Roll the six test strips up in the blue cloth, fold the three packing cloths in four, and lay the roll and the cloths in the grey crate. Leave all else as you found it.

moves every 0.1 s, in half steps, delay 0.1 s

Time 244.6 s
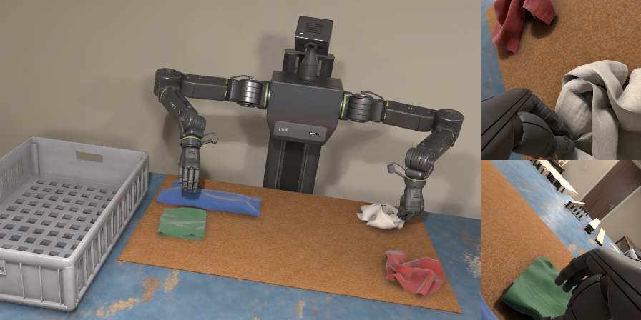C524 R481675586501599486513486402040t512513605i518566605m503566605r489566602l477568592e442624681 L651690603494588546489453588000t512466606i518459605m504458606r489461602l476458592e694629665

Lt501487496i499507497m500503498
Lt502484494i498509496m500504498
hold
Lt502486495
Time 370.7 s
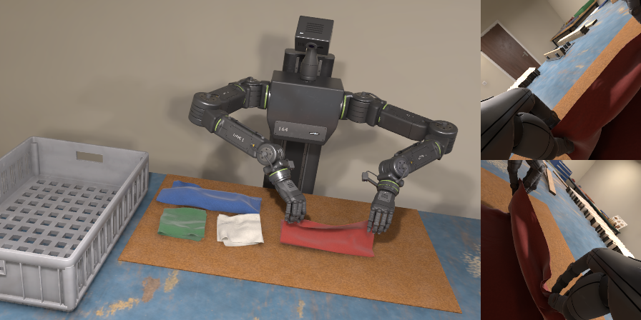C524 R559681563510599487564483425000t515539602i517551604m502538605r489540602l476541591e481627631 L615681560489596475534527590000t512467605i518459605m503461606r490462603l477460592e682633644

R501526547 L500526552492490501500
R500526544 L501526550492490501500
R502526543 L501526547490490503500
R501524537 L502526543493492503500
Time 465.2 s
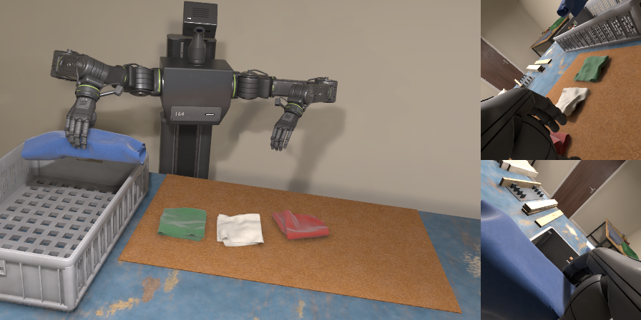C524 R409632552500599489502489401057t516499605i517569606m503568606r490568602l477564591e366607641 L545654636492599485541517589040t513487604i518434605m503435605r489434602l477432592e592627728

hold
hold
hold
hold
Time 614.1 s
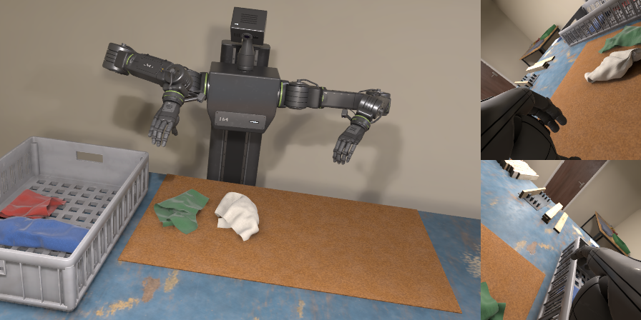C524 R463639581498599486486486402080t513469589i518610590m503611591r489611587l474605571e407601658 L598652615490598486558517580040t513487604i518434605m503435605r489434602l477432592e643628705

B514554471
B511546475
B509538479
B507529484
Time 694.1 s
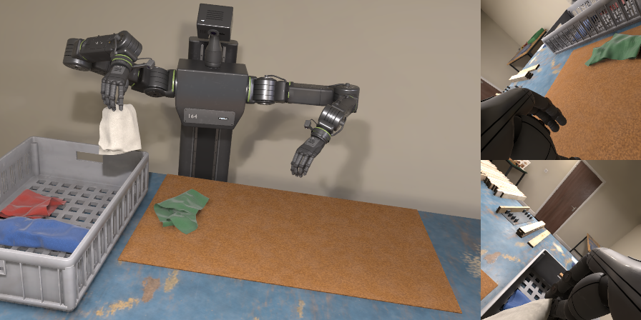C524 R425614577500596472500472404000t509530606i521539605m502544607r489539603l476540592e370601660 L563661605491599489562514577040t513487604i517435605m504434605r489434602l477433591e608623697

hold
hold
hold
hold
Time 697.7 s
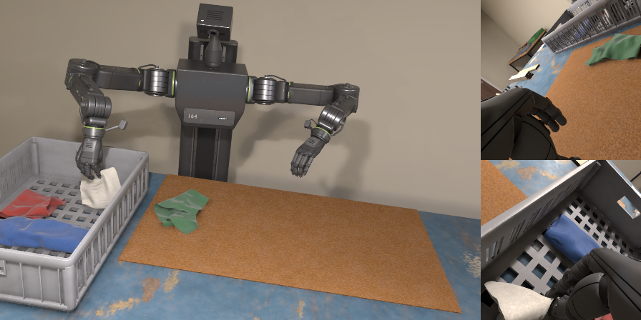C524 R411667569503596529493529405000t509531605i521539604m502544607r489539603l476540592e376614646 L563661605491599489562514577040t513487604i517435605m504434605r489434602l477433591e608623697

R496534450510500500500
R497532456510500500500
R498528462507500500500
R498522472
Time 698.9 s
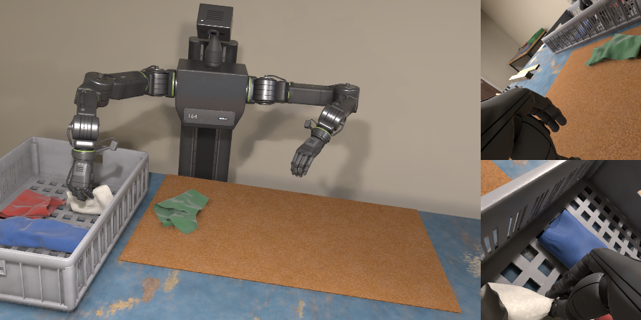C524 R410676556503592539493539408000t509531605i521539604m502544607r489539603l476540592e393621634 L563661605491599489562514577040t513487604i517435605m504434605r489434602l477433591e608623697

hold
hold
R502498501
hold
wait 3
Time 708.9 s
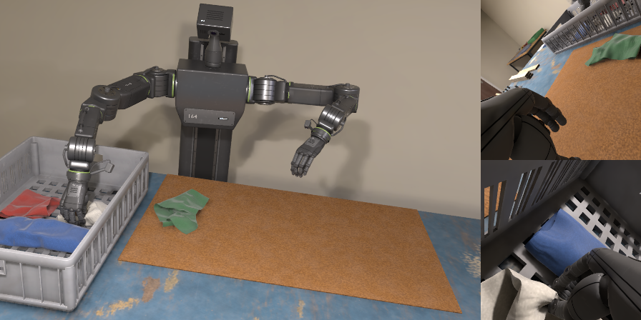C524 R408689545502596528493528404007t512530604i519548606m503552606r489551603l475553593e399630630 L563661605491599489562514577040t513487604i517435605m504434605r489434602l477433591e608623697

R498490499t500494500i499505499r501505499l502504499
R498490499t500499500i500501500
R498492499r500502500
R500492500
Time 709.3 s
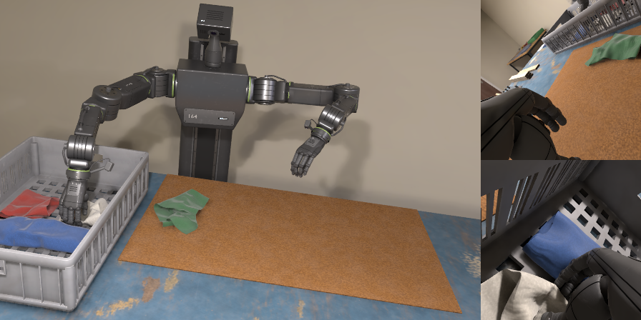C524 R407688545502596528493528404031t513517604i518561605m503561605r490560602l477563592e401630629 L563661605491599489562514577040t513487604i517435605m504434605r489434602l477433591e608623697

R500492500
R500490500
R499490502
R499490502
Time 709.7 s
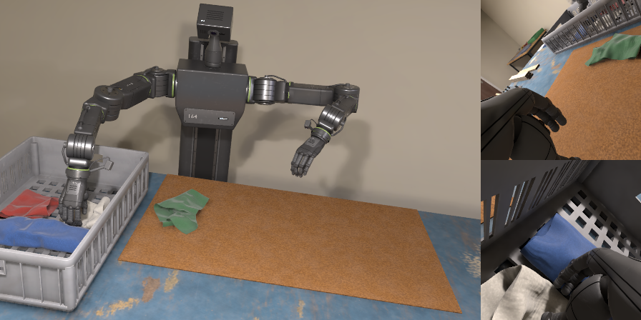C524 R407687544502596528493528404030t513518605i518561605m503561605r490561602l477563592e402630629 L563661605491599489562514577040t513487604i517435605m504434605r489434602l477433591e608623697

R499492504
hold
hold
hold
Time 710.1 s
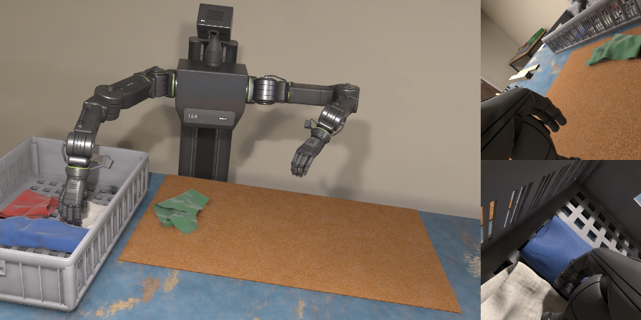C524 R407686544502596528493528404030t513518605i518561605m503561605r490561602l477563592e402629629 L563661605491599489562514577040t513487604i517435605m504434605r489434602l477433591e608623697

hold
hold
hold
R499500504
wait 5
R500486507497502500500
R500474510
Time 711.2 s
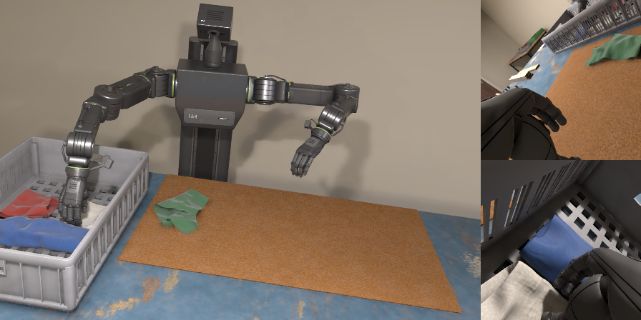C524 R407686544502596528493528404030t513518605i518561605m503561605r490561602l477563592e402629629 L563661605491599489562514577040t513487604i517435605m504434605r489434602l477433591e608623697

R500454514494500501500e467466516
R498442520493500500500e459456520
R496434529490500500500
R499436539488500499500
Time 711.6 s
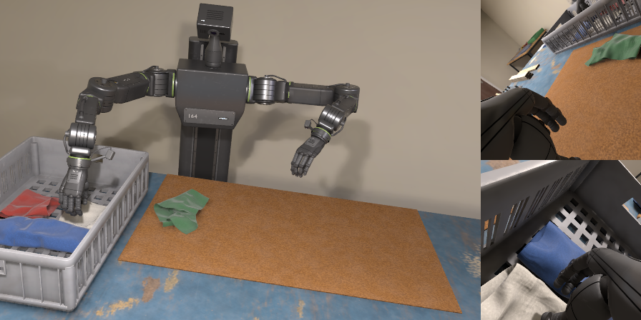C524 R407678546502597524492524403030t513518605i518561605m503561605r490561602l477563592e396624631 L563661605491599489562514577040t513487604i517435605m504434605r489434602l477433591e608623697

R500444552487500501500
R504458564486500500500
R505470572487500501500
R505480577487500501500
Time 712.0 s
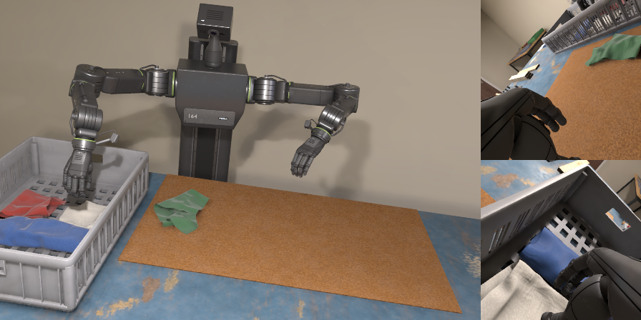C524 R408669554501599516492516402030t513518605i518561605m503561605r490561602l477563592e384617640 L563661605491599489562514577040t513487604i517435605m504434605r489434602l477433591e608623697

R505482577487500501500e440484560
R506484578487500501500
R506486575487500501500
R504486571488500499500
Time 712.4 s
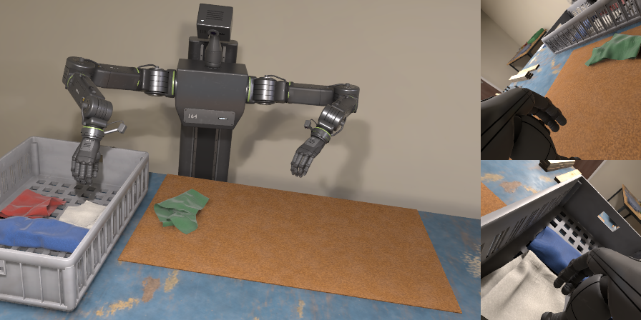C524 R409666567500600508492508401030t513518605i518561605m503561605r490561602l477563592e372614651 L563661605491599489562514577040t513487604i517435605m504434605r489434602l477433591e608623697

R503488561490500500500
R503490551493500500500
R502492538494500501500
R500494527
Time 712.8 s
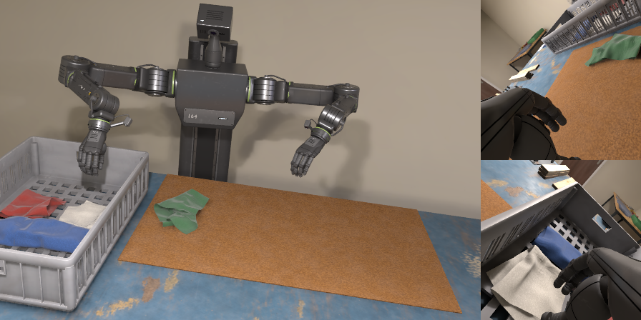C524 R410665577500600501492501400030t513518605i518561605m503561605r490561602l477563592e365616659 L563661605491599489562514577040t513487604i517435605m504434605r489434602l477433591e608623697

R500496517
hold
hold
hold
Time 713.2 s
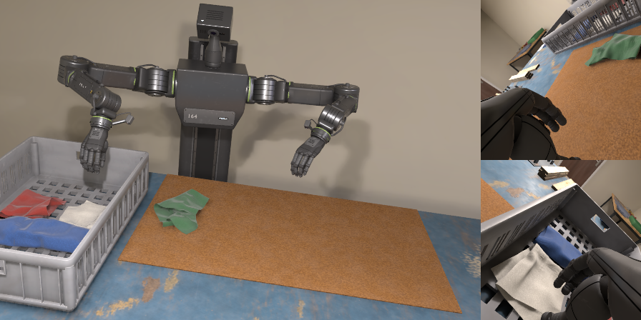C524 R410664579500600500492500400030t513518605i518561605m503561605r490561602l477563592e363616662 L563661605491599489562514577040t513487604i517435605m504434605r489434602l477433591e608623697

hold
R499498502498500499500
R496502499498498499500t500497500i500503500m500503500r500503500l500503500
R487510494
R476520488500496500500i500502500m500502500
R464530482500496500500
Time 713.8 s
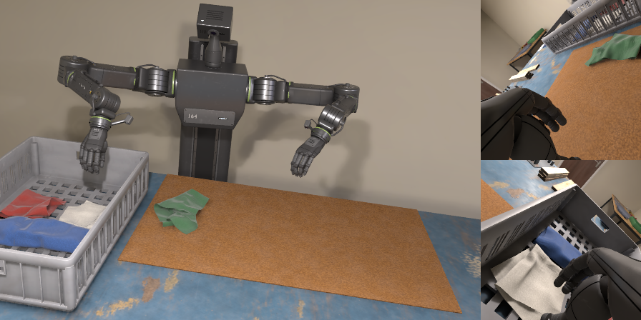C524 R409665579500600500492500400034t513516605i518563605m503563605r490563602l477565592e363617662 L563661605491599489562514577040t513487604i517435605m504434605r489434602l477433591e608623697

R457534477500494500500
R454538475500494500500
R454538475499494502500
R454540475499494502500
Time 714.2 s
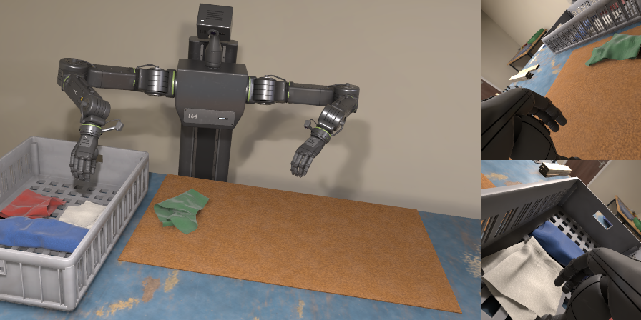C524 R403670575500600500496500400036t513515605i518564605m503564605r490564602l477566592e362619662 L563661605491599489562514577040t513487604i517435605m504434605r489434602l477433591e608623697

R457536477499494502500
R463532479500494500500
R470524484e505500493
R476518488498496499500
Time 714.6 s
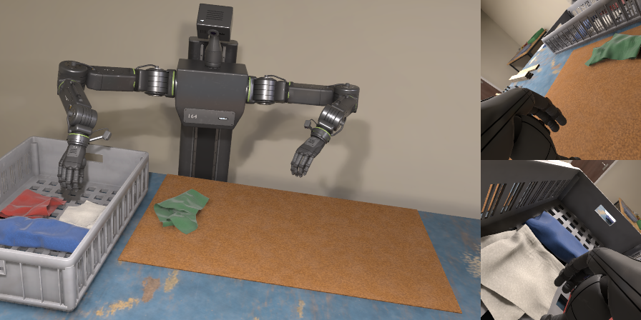C524 R395677571500600500499500400036t513515605i518564605m503564605r490564602l477566592e362622661 L563661605491599489562514577040t513487604i517435605m504434605r489434602l477433591e608623697

R486510492
hold
hold
hold
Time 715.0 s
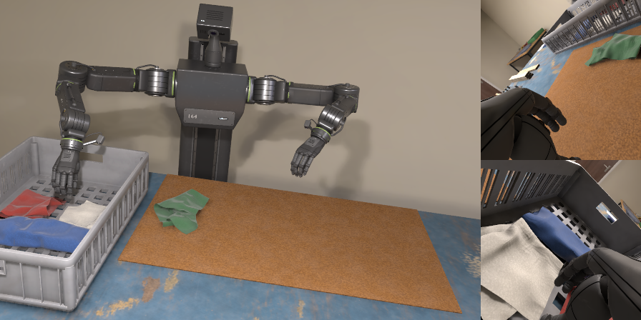C524 R392680569501600500501500400036t513515605i518564605m503564605r490564602l477566592e363622661 L563661605491599489562514577040t513487604i517435605m504434605r489434602l477433591e608623697

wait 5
R499508502
R499518502
R499528502
R499532502
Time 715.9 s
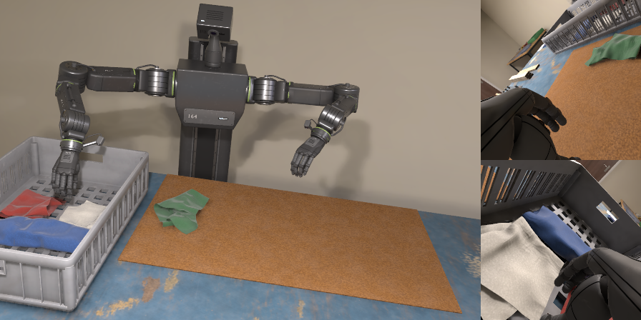C524 R392681569500600500501500400036t513515605i518564605m503564605r490564602l477566592e363622661 L563661605491599489562514577040t513487604i517435605m504434605r489434602l477433591e608623697

R499536502
R499536502
R499536502
R498534503
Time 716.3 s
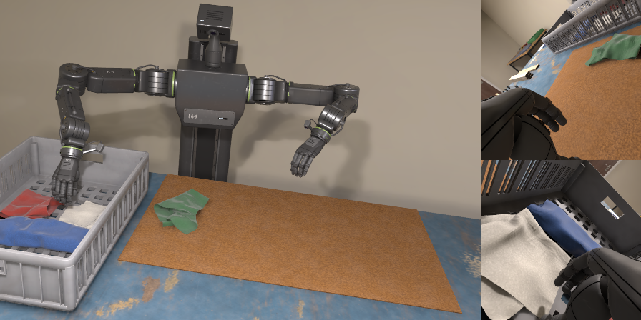C524 R392687569501600500501500400036t513515605i518564605m503564605r490564602l477566592e363624660 L563661605491599489562514577040t513487604i517435605m504434605r489434602l477433591e608623697

R498528503497500500500
R499522502
hold
R500506503
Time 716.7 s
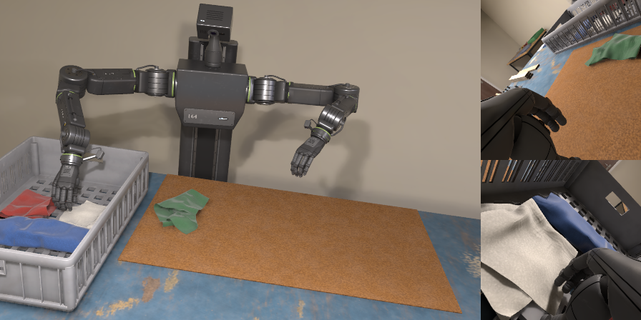C524 R392692569500600499501499400036t513515605i518564605m503564605r490564602l477566592e364626659 L563661605491599489562514577040t513487604i517435605m504434605r489434602l477433591e608623697

hold
hold
hold
Rt500504500i500497500m500498500r500497500l500499500
Rt500506500i500495500m500495500r500495500l500497500
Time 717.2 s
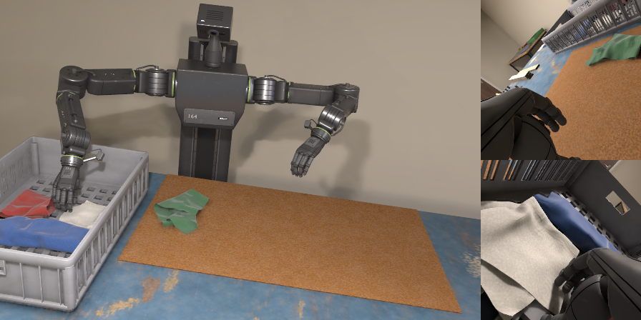C524 R392693569500600499501499400036t513515605i518564605m503564605r490564602l477566592e364626659 L563661605491599489562514577040t513487604i517435605m504434605r489434602l477433591e608623697

Rr500495500
Rt500505500i500495500m500495500r500495500l500497500
Rt500504500i500495500m500495500r500495500l500496500
Rt500504500i500495500m500495500r500495500
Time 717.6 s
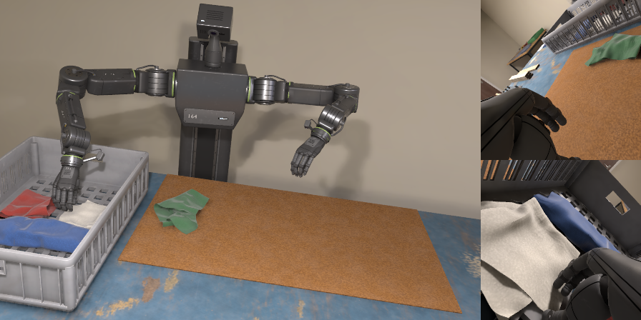C524 R392693569500600499501499400025t513521605i518559605m503559605r490559602l477563592e364626659 L563661605491599489562514577040t513487604i517435605m504434605r489434602l477433591e608623697

Rt500504500i500495500m500495500r500495500l500496500
Rt500504500i500495500m500495500r500495500l500495500
Rt500504500i500495500m500495500r500495500l500495500
Rt500505500i500494500m500495500r500495500l500494500
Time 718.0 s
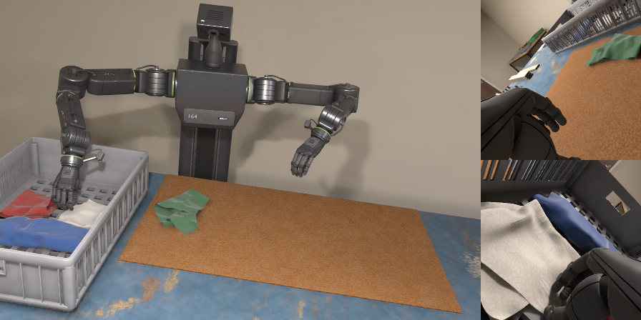C524 R392693569500600499501499400014t513526605i518554606m503552605r490552602l477558592e364626659 L563661605491599489562514577040t513487604i517435605m504434605r489434602l477433591e608623697

Rt499505500i500494500m500495500r500495500l500494500
Rt499505500i500494500m500495500r500495500l500494500
R499500502t500505500i500494500m500495500r500495500l500494500
Rt500505500i500493499m500495500r500494500l500494500
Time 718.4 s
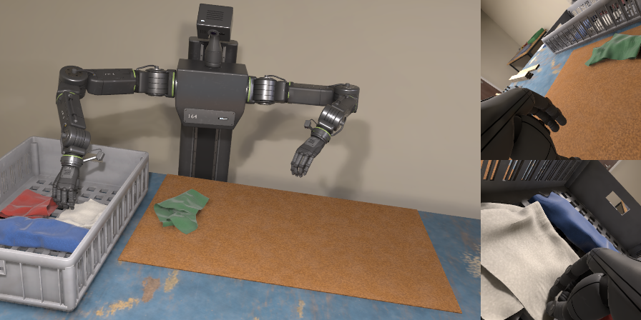C524 R392693569500600499501499400002t512531605i518547606m503546605r489546602l477550592e364626659 L563661605491599489562514577040t513487604i517435605m504434605r489434602l477433591e608623697

Rt500505500i500493498m500495500r500494500l500494500
Rt500506500i500494498m500495500l500494499
Ri499498499m500499499l501495499
Rt501509497i499496499m500498499
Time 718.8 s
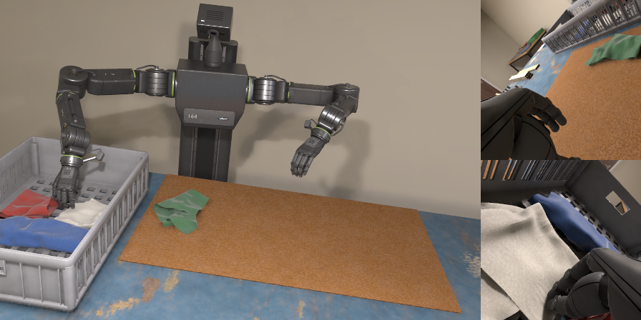C524 R391693569500600499501499400000t512535606i519542605m503541606r489539603l476543592e364626659 L563661605491599489562514577040t513487604i517435605m504434605r489434602l477433591e608623697

R500500500t501512496i499493497m500496498
hold
hold
hold
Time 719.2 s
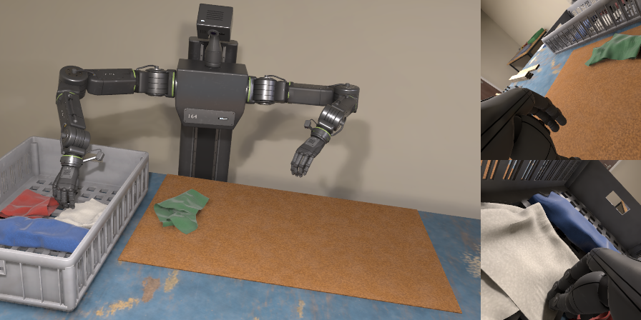C524 R391693569500600499501499400000t512537605i519542605m503540606r489539602l477540591e364626659 L563661605491599489562514577040t513487604i517435605m504434605r489434602l477433591e608623697

hold
hold
hold
R500498500
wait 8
R502492504500502500500
R505486506500504500500
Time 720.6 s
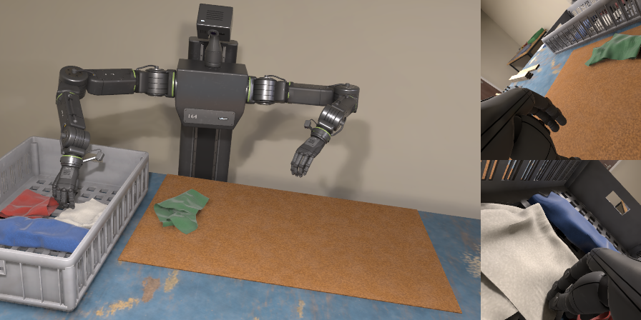C524 R392693568500600499501499400000t512537605i519542605m502540606r489539602l477540591e364626659 L563661605491599489562514577040t513487604i517435605m504434605r489434602l477433591e608623697

R507482507500506500500
R507482507500506500500
hold
hold
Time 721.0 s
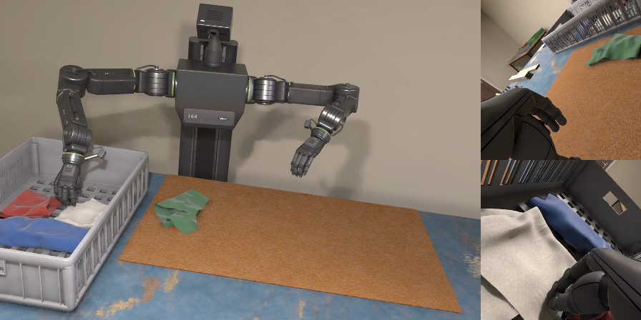C524 R392691569500600499498499400000t512537605i519542605m502540606r489539602l477540591e364625659 L563661605491599489562514577040t513487604i517435605m504434605r489434602l477433591e608623697

hold
Rt501501500i499500500m501502500r500503500l500502500
Rt501500499l500504500
Rr500503500
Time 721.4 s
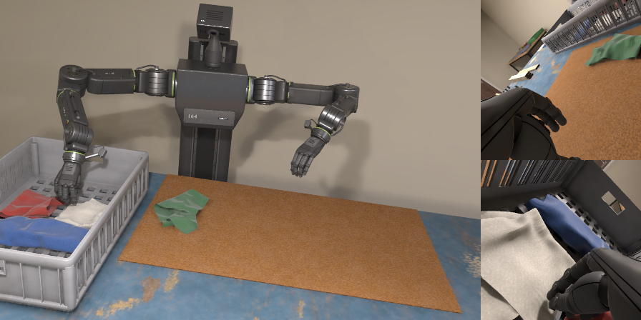C524 R393690569500600499497499400000t512537605i519542605m503541606r489539602l477540591e363625659 L563661605491599489562514577040t513487604i517435605m504434605r489434602l477433591e608623697

Rt501503498i499498499m500499499
Rt501504499i499497499
Rt501506498i499496499
hold
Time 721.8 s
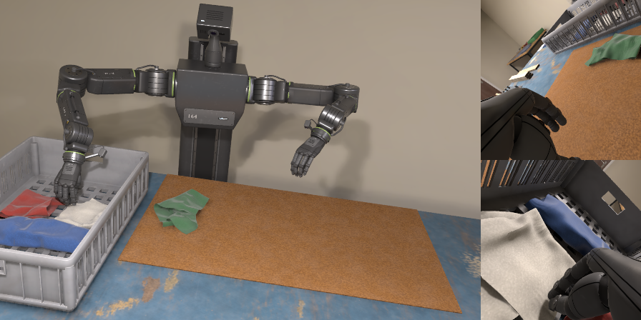C524 R393690569500600499497499400000t512536605i518543606m503542605r489542602l477544591e363625659 L563661605491599489562514577040t513487604i517435605m504434605r489434602l477433591e608623697

Rt501504499i500497499
Rt501503499
hold
Rt501503499i500499500
hold
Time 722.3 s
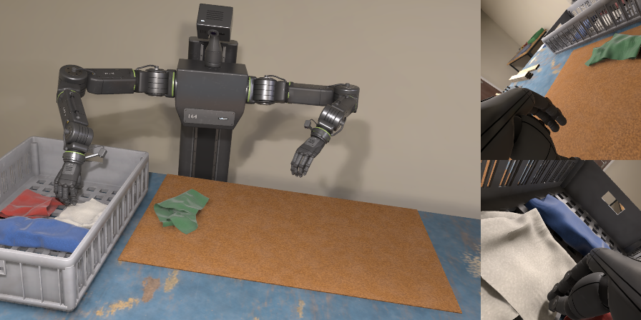C524 R393690569500600499497499400000t511535605i518542605m503542605r489542602l477544591e363625659 L563661605491599489562514577040t513487604i517435605m504434605r489434602l477433591e608623697

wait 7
Rt501504499i499497499
hold
hold
Rt501503499i500498499
hold
hold
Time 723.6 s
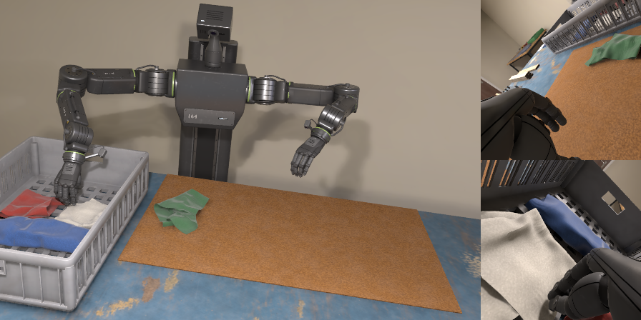C524 R393690569500600499497499400000t512536605i518543606m503542605r489542602l477544591e363625659 L563661605491599489562514577040t513487604i517435605m504434605r489434602l477433591e608623697

Rt501504498
Rt501505498i500497499
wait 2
R500494503500494500500t501502499i500499500m500501500r500502500l499502501
R501490506500486500500t501493501i500508501m500509501r500510501l498509501
R501482506497474500500t500483501i501514501m500515501r500514500l499515501
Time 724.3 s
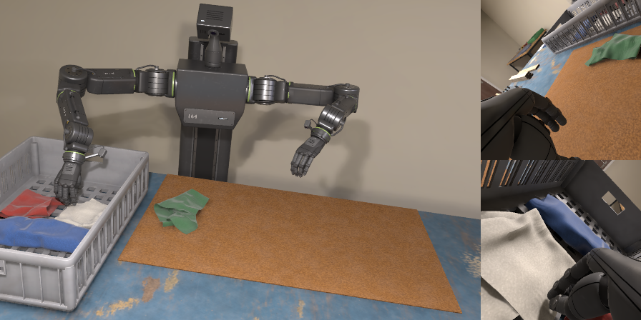C524 R393690569500600499498499400000t512536604i518543606m503542605r489542602l477544592e363625659 L563661605491599489562514577040t513487604i517435605m504434605r489434602l477433591e608623697

R503478507497468500500t500482500i500516500m500516500r500517500l500515500
R503478507496464499500i499513499m500511499r500510499l501508500
R504478505497462498500i499507498r500506500l501506499e497496505
R503482507498462499500r500502500e499496502
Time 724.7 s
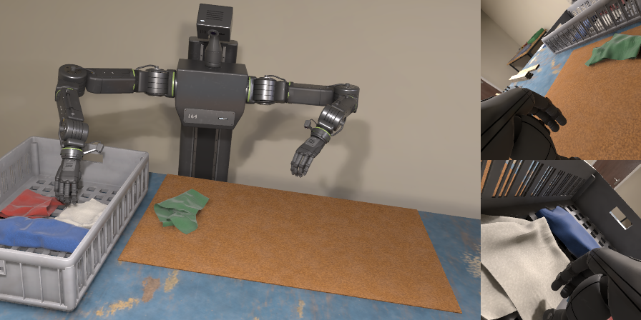C524 R393687570500600498515498401026t512520604i518559607m503559605r489560602l476560592e362625662 L563661605491599489562514577040t513487604i517435605m504434605r489434602l477433591e608623697

R503484507498460499500r500501500
R503490507498462499500
R504490505498460499500
R504494505498462499500
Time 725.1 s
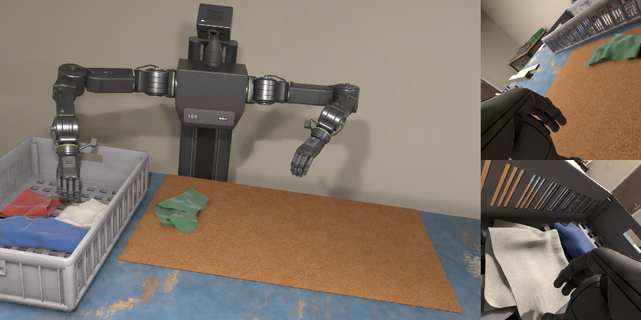C524 R394684571502600497537497407031t512517604i518561605m503561605r489561602l477563592e361625663 L563662605491599489562514577040t513487604i517435605m504434605r489434602l477433591e608623697

R505496506498460499500
R504498508498462499500
R503496507498462499500
R503498507499462502500
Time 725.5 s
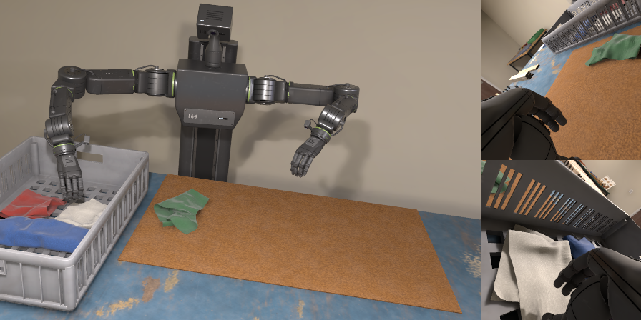C524 R394684571503600497557496418031t512517604i518561605m503561605r489561602l477564592e362627662 L563661605491599489562514577040t513487604i517435605m504434605r489434602l477433591e608623697

R503498507500460500500
R504498505500460500500
R505498506498462499500
R505500506498462499500
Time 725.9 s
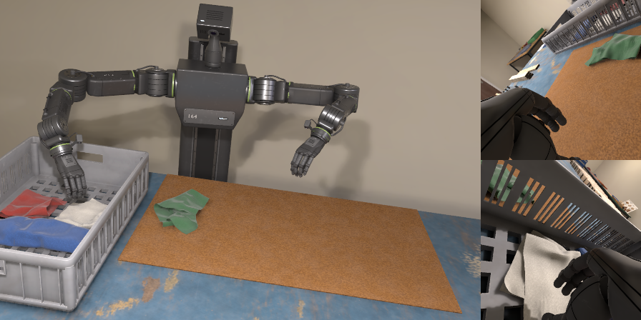C524 R395684572504600497575495434031t512517604i518561605m503561605r489561602l477564592e363629659 L563661605491599489562514577040t513487604i517435605m504434605r489434602l477433591e608623697

R504498508498464499500e516504474
R504498505500468500500e516502477
R502498504500474500500
R502500504500482500500
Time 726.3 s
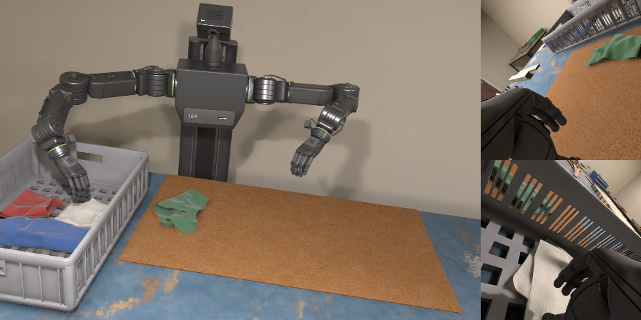C524 R396683573505600497587494451031t512517604i518561605m503561605r489561602l477564592e366629656 L563661605491599489562514577040t513487604i517435605m504434605r489434602l477433591e608623697

hold
hold
hold
R499508502
